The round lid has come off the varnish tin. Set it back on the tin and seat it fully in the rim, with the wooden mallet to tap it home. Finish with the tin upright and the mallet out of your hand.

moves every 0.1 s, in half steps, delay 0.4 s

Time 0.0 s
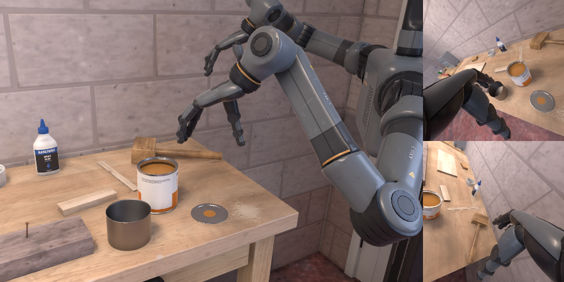C522 R513556542500600500403500524096t517487622i529606624m506607625r482607621e584533609 L504570440500600500597500476096t517513622i529394623m506393625r482393621e578582389

hold
R500494500 L500494500
R500480500e500482500 L500480500e500482500
R500464500e500464500 L500464500e500464500
R502454501e500454500 L502454501e500454500
R502452501e500454500 L502452501e498454499
R502456501e500456500 L500454500e500456500
R500468500e501464503 L500468500e504464499
L500488500
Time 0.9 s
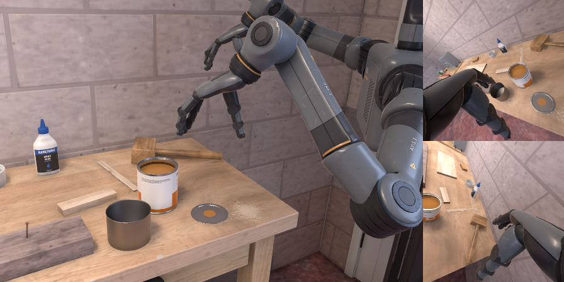C522 R513551542500600500403500524096t517487622i529606624m506607625r482607621e584529608 L504565440500600501597500476096t517513622i529394623m506393625r482393621e577578389

hold
L500500500
hold
hold
hold
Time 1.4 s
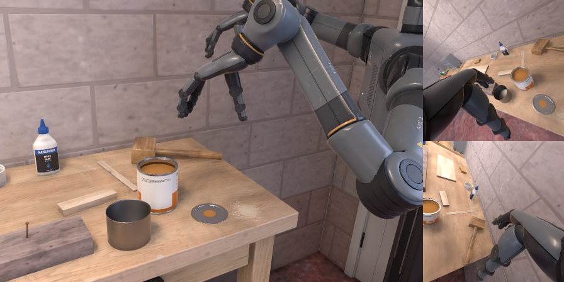C522 R513543542500600500403500524096t517487622i529606623m506607625r482607621e584519609 L504557440500600500597500476096t517513622i529394623m506393625r482393621e578568389

Lt500503499i500496498m500498499
Lt500511495i501486493m500492496r500495498
Lt500518490i502480487m500485491r499489494
Lt500519487i502481487m500484489r498481487
Lt500513490i502487488m500485488
Lt500507493m500490491r499492493
Lr499494494
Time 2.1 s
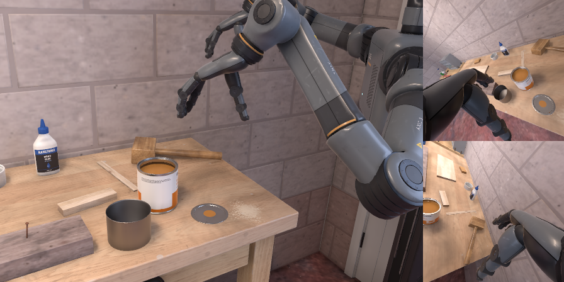C522 R513543542500600500403500524096t517487622i529606623m506607625r482607621e584520609 L504556440500600501597500476096t517520619i530388621m506388622r482390620e578569389

hold
L500502500500502500500t500497502i499504504m500503503r500503503
L501508504499508502500t500494506i499510508m500509507r501511509
L499518510499518502500t500488509i498514510m500512509r501512509
L496534522499534504500t500488508i498514510m500512509r501512509
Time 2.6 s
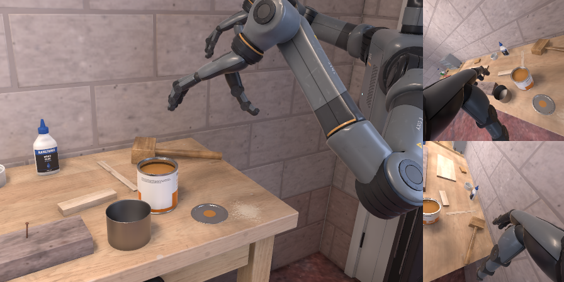C522 R513543542500600500403500524096t517487622i529606623m506607625r482607621e584520609 L504556440500600500597500476096t517536607i532370607m506370608r480372606e578568389

L496550528498548506500t500489506i499512508m500511508r501512507
L495558532497556508500i499512507m500511507r501512506
L494560534497558508500t500496502i499513505m500512505r501512503
L494562534497558508500t500497501i499513503m500512503r501510501
L494560534497558508500t500496502i499509501m500511501
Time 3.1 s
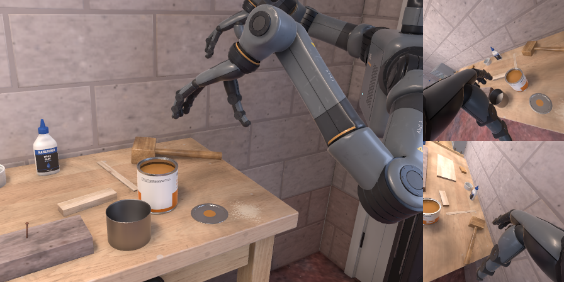C522 R513543542500600500403500524096t517487622i529606623m506607625r482607621e584520609 L503562444498600500591502458096t517524616i530385619m506383618r481385617e579571390

L494560534497560508500t500493503i500505500m500506500r501506500
L495560532497560509500t500489504i500503500m500505500r500505500
L495562532497558509500t500489502m500504500
L493562532497556508500t500492501m500503500
L491566533498554506500t500498500m500501500
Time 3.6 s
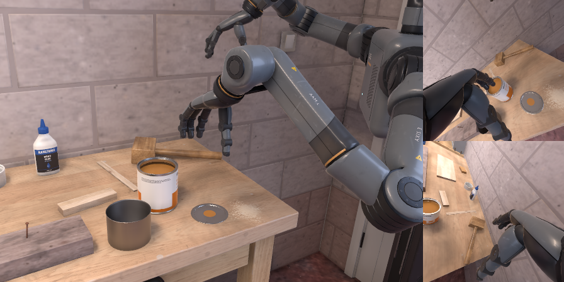C522 R513543542500600500403500524096t517487622i529606623m506607625r482607621e584520609 L502578453490600500555505417096t517516621i528404625m506401625r483401621e583577392

L486572533498548506500t500494501i500503500m500502500
L478588532498532506500t500498500i500499500m500501500
L472602530499516504500t500498500i500499500m500499500
L474608525m500499500
L479598516
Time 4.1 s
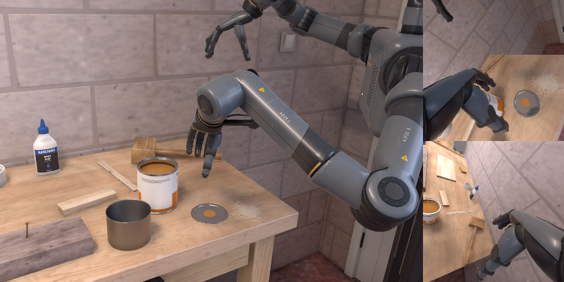C522 R513543542500600500403500524096t517487622i529606623m506607625r482607621e584520609 L499596462484599504505505400082t517504623i528406625m506405624r483405621e579580396

L489558507
L497518501
hold
hold
hold
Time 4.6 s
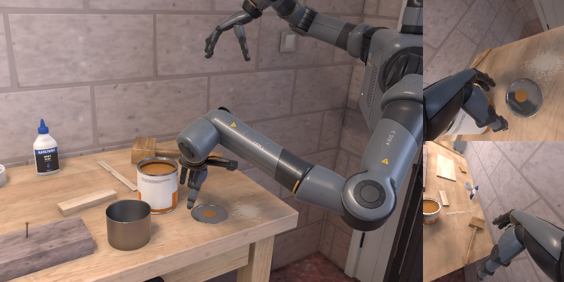C522 R513543542500600500403500524096t517487622i529606623m506607625r482607621e584520609 L493622469484599505494504400079t517501624i528406625m506405624r483405621e575585404

hold
L503518503
L506534506
L506538506
L503534503
L501526503
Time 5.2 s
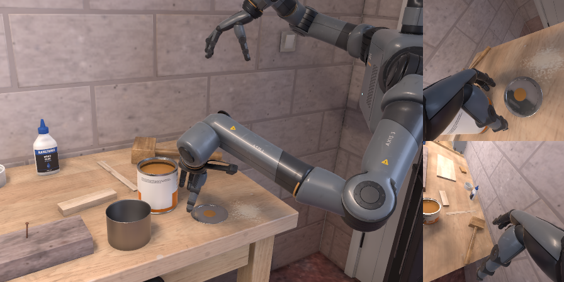C522 R513543542500600500403500524096t517487622i529606623m506607625r482607621e584520609 L493622469483598505494504400079t517501624i528406625m506405624r483405621e576586404

L502514501
L500508500
Lt500499500
L499508497503500499500
hold
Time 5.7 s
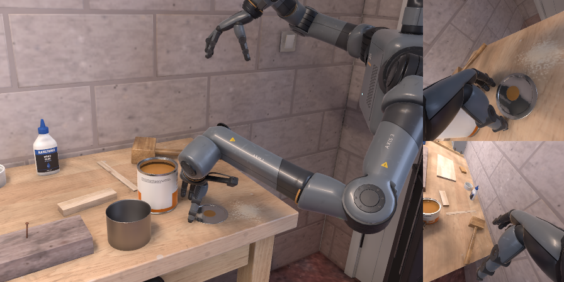C522 R513543542500600500403500524096t517487622i529606623m506607625r482607621e584520609 L494631470483598505494504400080t517502624i528406625m506405624r483405621e577588406

hold
L510504495t501498501
L525502494
L545502499
L560502504501500496500t503498500e545510486
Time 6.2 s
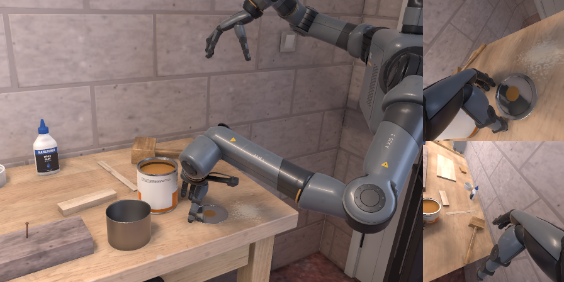C522 R513543542500600500403500524096t517487622i529606623m506607625r482607621e584520609 L494631470483598505494504400080t516502623i528406625m506405624r483405621e577588406

L569502508500500494500t503499500
L571502510t502495501i500503500m500502500
L569504509500500494500t501492501i500505500
L569504509t501493501m500503500r501506500
L571504510500500494500t501496500i500502500r501507500
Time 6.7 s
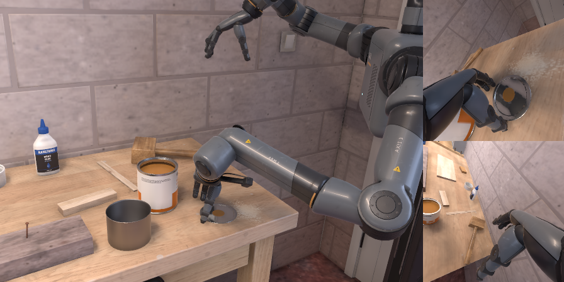C522 R513543542500600500403500524096t517487622i529606623m506607625r482607621e584520609 L504631470484599505494504400080t516502624i528405625m506405624r483405621e584589403

L571504510t502498500i500500501m500499500r500499500
L573504511500500494500t502499500i500499500
L571504510
L571504510500500494500i500502500m500502500r501507500e551500495
L571504510500502494500
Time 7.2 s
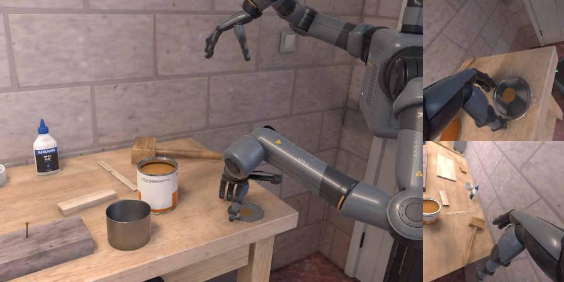C522 R513543542500600500403500524096t517487622i529606623m506607625r482607621e584520609 L523631473487599504494503400075t515499624i528408625m506408624r484411621e596589398

L564504510t502499500
L554504509501500496500
L543504505
L533504503
L522504504t502499501
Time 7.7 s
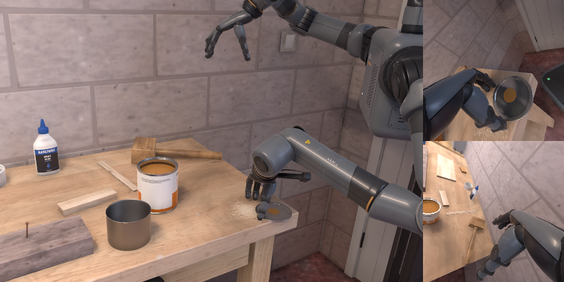C522 R513543542500600500403500524096t517487622i529606623m506607625r482607621e584520609 L541631476491600503494503400075t515500623i528408625m506408624r484413621e609589396

L514504503
hold
Li500499500
hold
hold
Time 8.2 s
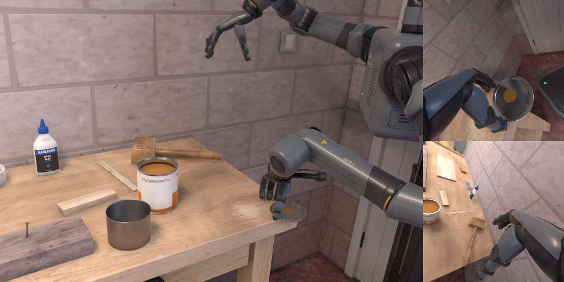C522 R513543542500600500403500524096t517487622i529606623m506607625r482607621e584520609 L549631477492600504494503400076t515501623i528409625m506409625r484414621e616587394

L500498500t501499500i500501500
L500492500t500501500
L500486500i500499500m500499500r500499500
L503486499500502500500t500506500i501493500m500492500r499491500
L511492498501516498500t501510498i501488499m500487500r498483500
L521498495503530499500t501514496i502485497m500484499r498479498
L524502493503536499500t501515493i502485494m500485495r498481496
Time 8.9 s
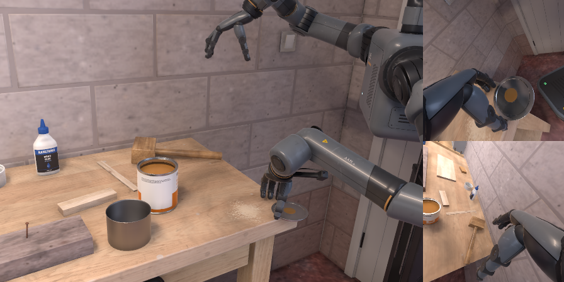C522 R513543542500600500403500524096t517487622i529606623m506607625r482607621e584520609 L550630477492600504494503400076t516502624i528409625m506409625r484414621e616587394

L524502493503538497500t501510496m500490496
L524500493503538497500t501504497e479494495
L523502495503536499500
L518508496501528498500t500499500
L511516498501516498500
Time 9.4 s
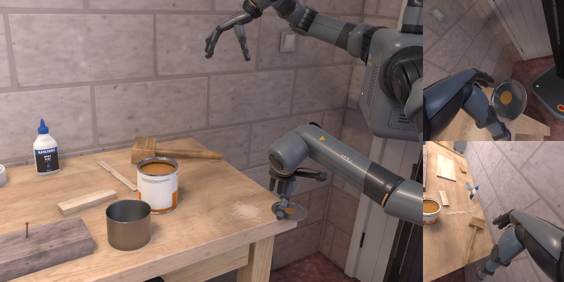C522 R513543542500600500403500524096t517487622i529606623m506607625r482607621e584520609 L554629476494600507473505404096t516519619i530390621m506389622r482389618e613584391

L504522499501508498500
L502522501
L500518500500500500500
L500512500
hold
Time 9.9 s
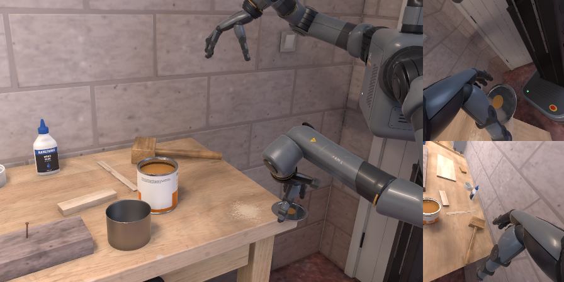C522 R513543542500600500403500524096t517487622i529606623m506607625r482607621e584520609 L559631475497600510450507414096t517520618i530386619m506386621r481386617e609583390

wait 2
Lt500496503i499504503m500505503r501506503
hold
Lt500494503i499506504m500505503
Lt500492503i499508503m500505502r500504502
Li499507503m500505501r500504501
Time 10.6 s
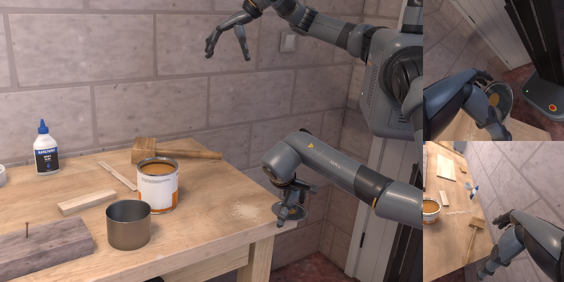C522 R513543542500600500403500524096t517487622i529606623m506607625r482607621e584520609 L559634475498600510449507414096t517520618i530386619m506386621r481386617e609584391

Lt500499500i500501500m500505500r500504501
L501502498m500505500r500505500
Lt500497501i500501500m500500501r500505500
L500500500t500493502i500503501m500500501
Lt500489503i500505502m500502500
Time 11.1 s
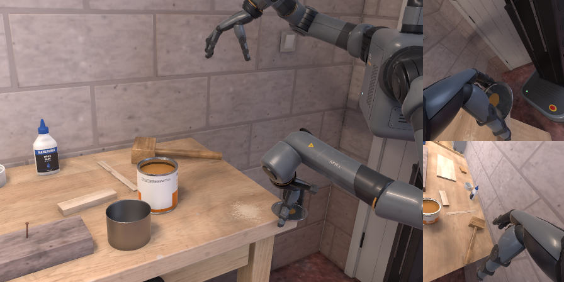C522 R513543542500600500403500524096t517487622i529606623m506607625r482607621e584520609 L559634475498599510449507414096t517515621i529394623m506394625r482394621e609584391

Lt500489503i500506502m500504500
Lt500488503i499510503m500508500
Lr500503500
hold
hold
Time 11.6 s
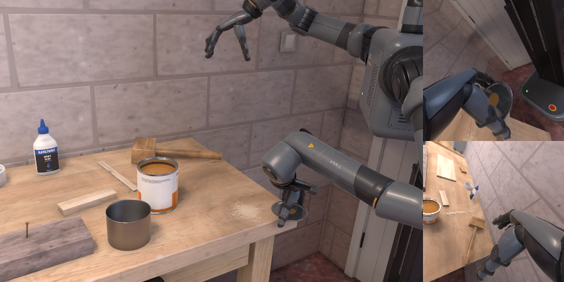C522 R513543542500600500403500524096t517487622i529606623m506607625r482607621e584520609 L559634475498600510449507414096t517512622i529393623m506395625r483400621e609584391

L500498500
L498494499
L496484501
L490474503500498500500
L478456507500490500500
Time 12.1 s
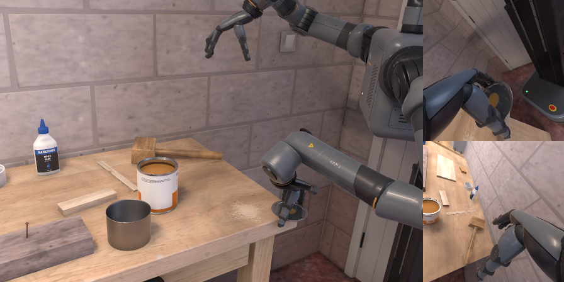C522 R513543542500600500403500524096t517487622i529606623m506607625r482607621e584520609 L559634475498600510449507414096t517512622i529395623m506396624r483402621e609584391

L461442508500484500500
L439438506500482500500
L418440503500480500500
L406444501500478500500e438508520
L403446499500478500500e434506523
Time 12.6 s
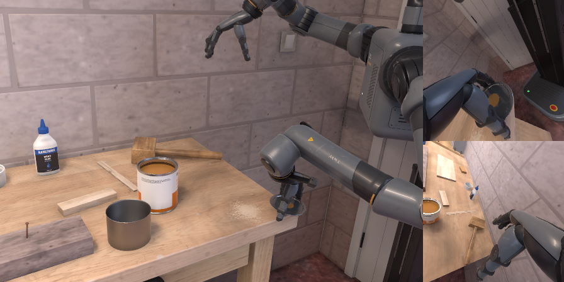C522 R513543542500600500403500524096t517487622i529606623m506607625r482607621e584520609 L557628476497600510452507413096t516512622i529395624m506396624r483403621e607583391

L400448501500478500500
L401446499499480502500
L401446499501480503500
L401446499501478503500t502487504
L403452499500478500500
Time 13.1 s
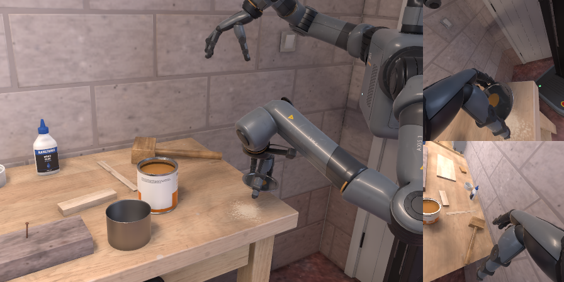C522 R513543542500600500403500524096t517487622i529606623m506607625r482607621e584520609 L535613476496600509469507405096t516512622i529395624m506396624r483403621e592584395

L407458499500478500500
L413474499500478500500
L419490501503478499500
L427506502503480499500
L430514499501480498500t500487504i499508503
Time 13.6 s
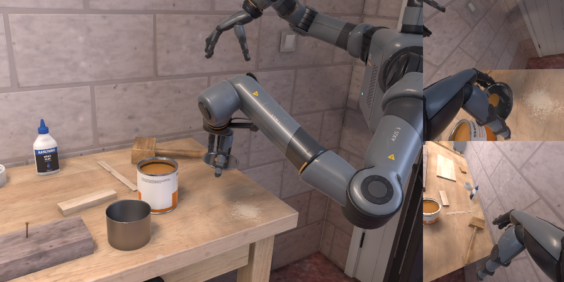C522 R513543542500600500403500524096t517487622i529606623m506607625r482607621e584520609 L508599476495600508488507401096t517513622i529395624m506396624r483403621e573580401

L432516499501478498500
L434518502501478498500
L434518500503480497500t499492501i500504501r500502500
L441516500503482499500t499495501i500503500m500502500r500503500
L460512501500488500500t499503498i500500499m500504500r500504500
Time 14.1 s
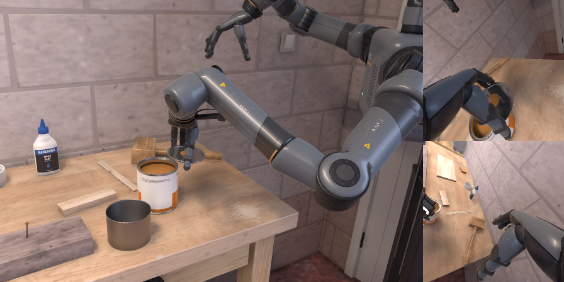C522 R513543542500600500403500524096t517487622i529606623m506607625r482607621e584520609 L487597476496600508508508401096t518513622i529395624m506396624r483403621e562577408

L485506501500494500500t500504498i500499498m500505500r500505500
Li500500499m500505500r500505500
Lt500500499i500502499m500505500r500505500
L500500500500500500500t500497500i500504500m500505500r500505500
Lt500496500i500504500m500505500r500505500
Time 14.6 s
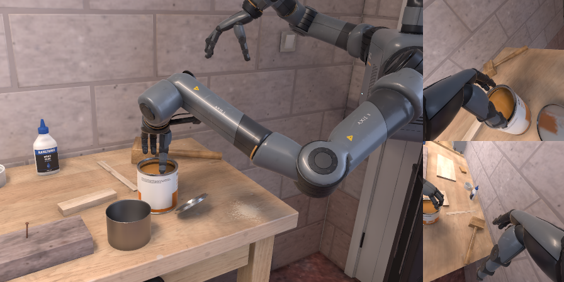C522 R513543542500600500403500524096t517487622i529606623m506607625r482607621e584520609 L471600477498600508524509403077t517498626i528405626m506404625r483406621e555574415

L500500500t500496500i500505500m500505500r500505500
Lt500496500i500505500m500505500r500505500
Lt500496500i500505500m500505500r500505500
Lt500496500i500505500m500505500r500505500
Lt500496500i500505500m500505500r500505500
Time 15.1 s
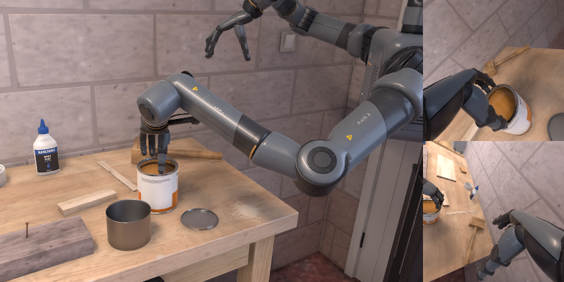C522 R513543542500600500403500524096t517487622i529606623m506607625r482607621e584520609 L471601477498600509525509404072t517499624i528408625m506412625r484414621e554575416

Lt500496500i500505500m500505500r500505500
Lt500496500i500505500m500505500r500505500
Lt500496500i500505500m500505500r500505500
Lt500495500i500505500m500505500r500505500
Lt500495500i500505500m500506500r500505500
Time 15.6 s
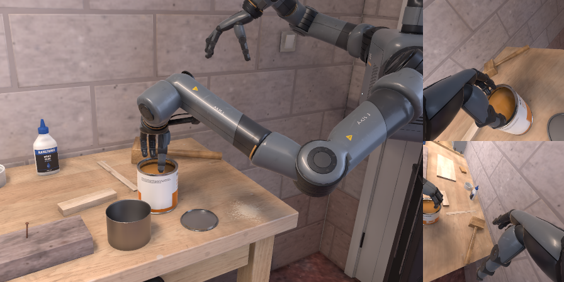C522 R513543542500600500403500524096t517487622i529606623m506607625r482607621e584520609 L471600477498600509525509404058t517493624i527416625m506420625r485421621e555575416

Lt500495500i500505500m500506500r500505500
Lt500495500i500505500m500506500r500505500
Lt500495500i500505500m500506500r500505500
Lt500495500i500505500m500506500r500505500
Lt500495500i500505500m500506500r500505500
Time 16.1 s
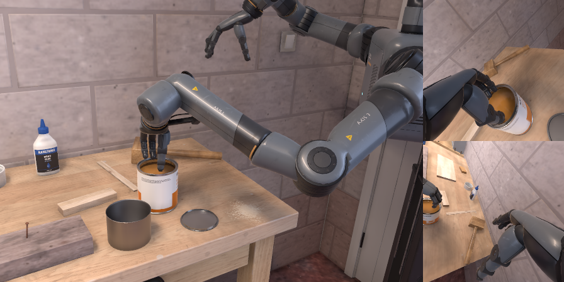C522 R513543542500600500403500524096t517487622i529606623m506607625r482607621e584520609 L471601477498600509525509404044t517486624i526423625m506428625r485429621e555575416

Lt500494500i500505500m500506500r500505500
Lt500494500i500505500m500506500r500505500
Lt500494500i499505500m500506500r500505500
Lt500494500i499505500m500506500r500505500
Lt500494500i499505500m500505500r500505500
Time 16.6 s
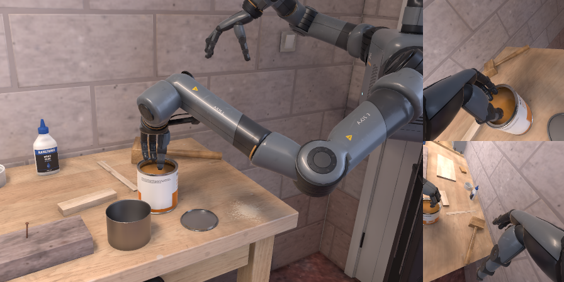C522 R513543542500600500403500524096t517487622i529606623m506607625r482607621e584520609 L471601477498600509525509404028t517479624i525431625m506438625r486437621e555575416

Lt500494500i499506500r500505500
Lt500494500i499506500
L500498500t500498500i500500499m500494500r500495500
L507484498t500505500i501492500m500488500r499489500
L517466495500502500500t500512500i501486500m500484500r499485500
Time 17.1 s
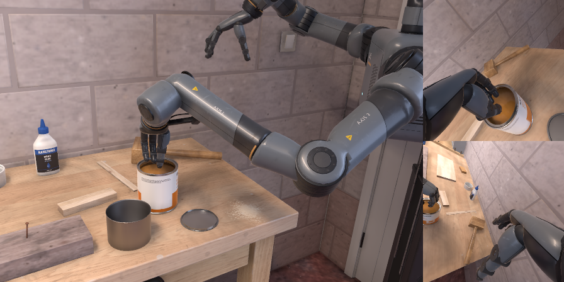C522 R513543542500600500403500524096t517487622i529606623m506607625r482607621e584520609 L471601477498600509525509404010t517470624i525439625m506447625r487445621e555575416

L532466488500514506500t500516499i502483500m500483499r499484500
L543478479500530513500t500518500i502483500m500483500r498483500
L550490473500542517500t500518500i502482500m500484500r498480500
L551500469500548517500t500518500i502483500m500482500r499485501
L554504466500552519500t500518500i502484500m500480500r498482500
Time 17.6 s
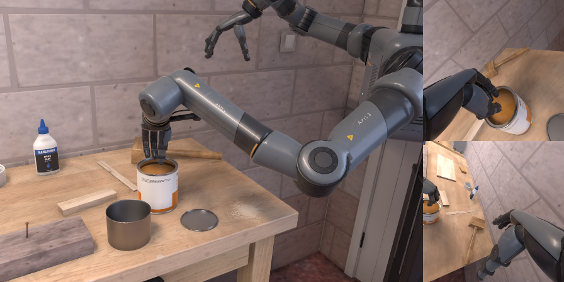C522 R513543542500600500403500524096t517487622i529606623m506607625r482607621e584520609 L472597476498600509525509404018t517471624i525436625m506437625r486437621e555574414

L554506466502554520500t500514500i501487501m500482500r498483499
L551510469500552519500t500510499
L549516471500548517500i500495499
L529540483500536513500
L508574496500522506500
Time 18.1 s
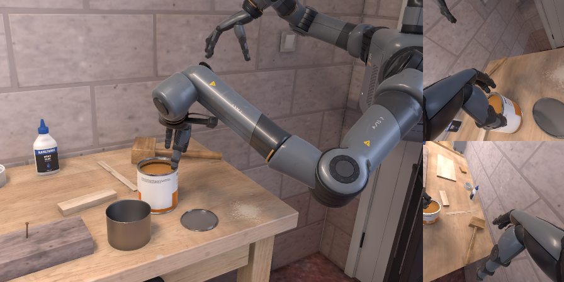C522 R513543542500600500403500524096t517487622i529606623m506607625r482607621e584520609 L485594469486598512486510401074t517499624i528408625m506409625r484410622e562575406

L489596507499510502500i500499500
L481602512
L485582512
L491552507
L497526503
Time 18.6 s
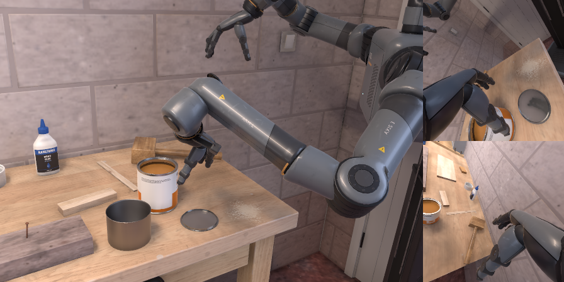C522 R513543542500600500403500524096t517487622i529606623m506607625r482607621e584520609 L494604464478596519451506413094t517508623i529398624m506398625r482397621e568578402

hold
hold
hold
hold
Lt500501500r500501500
